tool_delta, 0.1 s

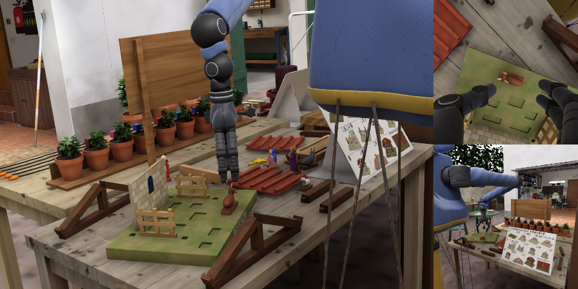R -5 406 1251, 1 100 -2, 1 -2 -100, 74, tips 0 -28 176, 15 68 178, -15 68 178. Base. Camera 554, -2 26 96, 100 9 0

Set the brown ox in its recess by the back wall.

R501498501500499523501t500501500i500500499m500500500 B500500500
